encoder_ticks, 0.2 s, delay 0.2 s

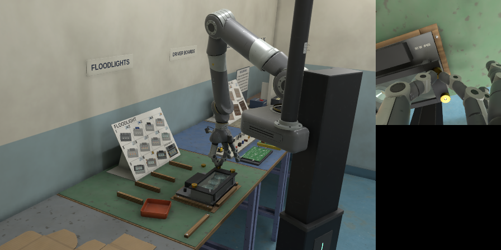R joints -17 55 -20 125 77 18 6, 448 -18 113, -1 -1 -100, 6 -100 1, 2, tips 0 -15 176, 30 99 175, 0 11 179, -30 98 175. Torso joints 989. Base. Camera -790 1114 830, 76 -57 -31, -59 -81 4
1852,2675,1822,3466,2926,2258,2112,2,0,-15,176,30,99,175,0,11,179,-30,98,175,989,0,0,2048

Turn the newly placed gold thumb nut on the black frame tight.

1776,2703,1753,3465,2969,2327,2633,0,0,4,167,30,97,175,0,-18,163,-30,96,175,989,0,0,2048
